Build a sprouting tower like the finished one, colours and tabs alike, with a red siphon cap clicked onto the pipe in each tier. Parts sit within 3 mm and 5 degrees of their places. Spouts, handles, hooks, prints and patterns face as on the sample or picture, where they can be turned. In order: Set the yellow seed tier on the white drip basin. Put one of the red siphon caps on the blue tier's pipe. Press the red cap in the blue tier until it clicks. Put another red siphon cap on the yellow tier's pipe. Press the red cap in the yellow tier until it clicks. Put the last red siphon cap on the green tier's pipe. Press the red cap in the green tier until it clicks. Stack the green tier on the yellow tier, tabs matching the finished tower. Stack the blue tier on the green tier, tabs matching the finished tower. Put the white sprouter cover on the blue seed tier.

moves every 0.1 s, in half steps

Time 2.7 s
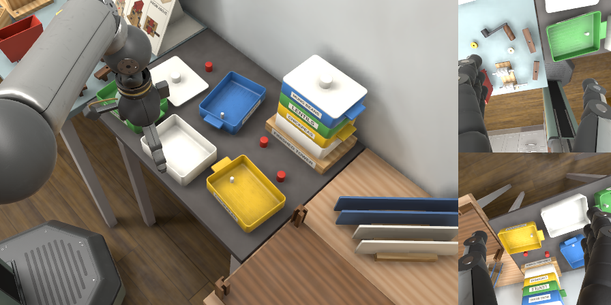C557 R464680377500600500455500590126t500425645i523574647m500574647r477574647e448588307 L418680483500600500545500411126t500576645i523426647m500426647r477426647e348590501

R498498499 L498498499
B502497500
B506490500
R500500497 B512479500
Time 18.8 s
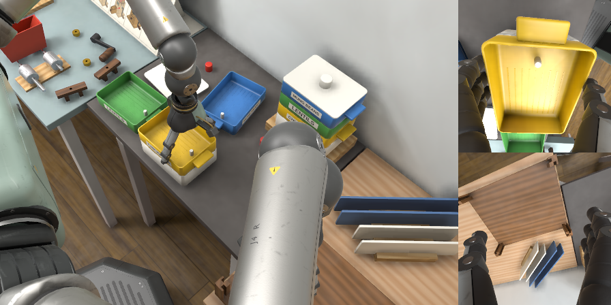C557 R530680318500600500455500589126t500425645i523574647m500574647r477574647e505592250 L480731408498600500429499430124t500575645i523434647m500434647r477434647e444610451

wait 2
Lt500491503i500505501m500505501r500504501
Lt500501500i500500501m500500501r500501500
Li500499500m500499500r500499500
hold
Lt500500499i500499500m500499500r500499500
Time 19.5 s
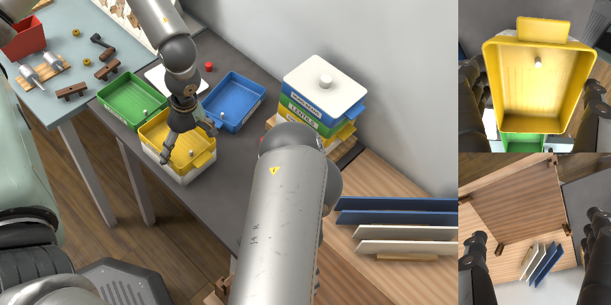C557 R530680318500600500455500589126t500425645i523574647m500574647r477574647e505592249 L480731408498600500429498430126t500578644i523432647m500432647r477432646e444610451

Lt500500499i500499500m500499500r500499500
Lt500505497i500494500m500495500r500495500
Lt500509495i500489497m500489497r500489497
Li500489496m500489496r500489496
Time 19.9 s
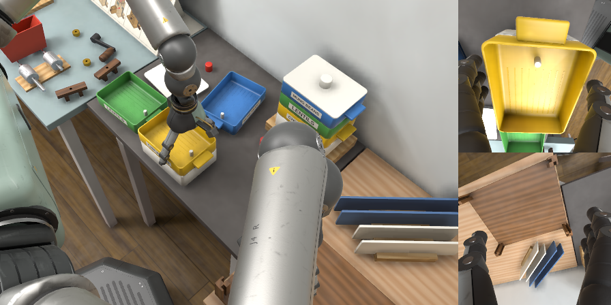C557 R530680318500600500455500589126t500425645i523574647m500574647r477574647e505592250 L480731408498600500429499429126t500582641i523424646m500425645r477425645e444610451

Lt500504498r500492497
Lt500500499
Lt500498501
hold
Lt500499501
L497492500
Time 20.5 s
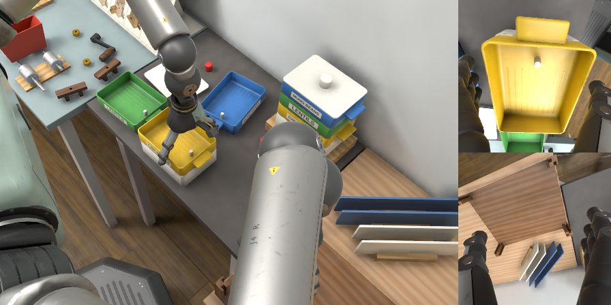C557 R530680318500600500455500589126t500425645i523574647m500574647r477574647e505592250 L480731408498600500429499430126t500583641i523419643m500419643r477419643e444610451

L498480499
L500470500
L499466502
L496474502
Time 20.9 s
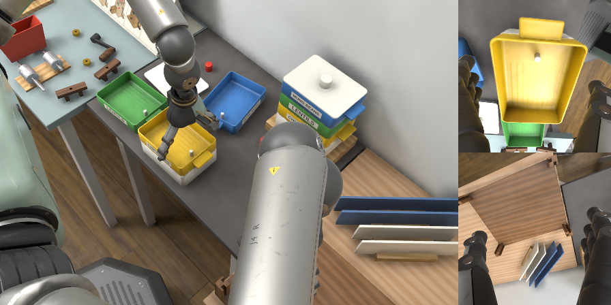C557 R530680318500600500455500589126t500425645i523574647m500574647r477574647e505592250 L480725408498600500429499429126t500582641i523419643m500419643r477419643e442607451

hold
L497496500
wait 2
Li500499499r500499500
Lt500498501i500493497m500502501r500494497
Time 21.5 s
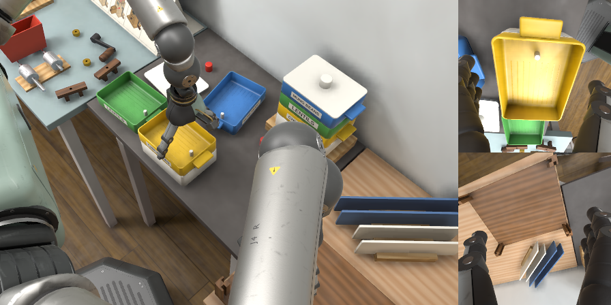C557 R530680318500600500455500589126t500425645i523574647m500574647r477574647e505592250 L480724408498600500429499429126t500582641i523419643m500419643r477419643e441606451

Lt500496503i500489494m500504503r500486492
Lt500494504i500484491m500506504r500482488
Lt500494503i500488492r500485490
Li500490492m500504502r500490493
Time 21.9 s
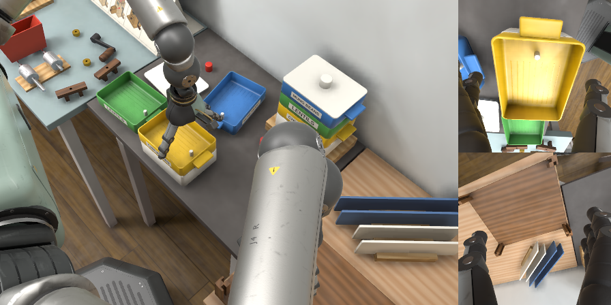C557 R530680318500600500455500589126t500425645i523574647m500574647r477574647e505592250 L480724408498600500429499429126t500579643i523406636m500423645r477404634e441606451

Li500494495
Li500496497
hold
L499498504498498499500t500497500i500497497m500504500
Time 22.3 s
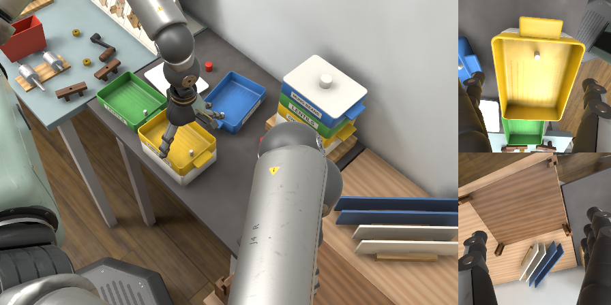C557 R530680318500600500455500589126t500425645i523574647m500574647r477574647e505592250 L480724408498600500429499429126t500575645i523400631m500426647r477398630e441606451

L499496510498494499500t500493500m500507500
L500494524500488500500t500490500m500510500
L503490540500482500500t500489500m500510500
L505488552501476498500t500490500m500511500
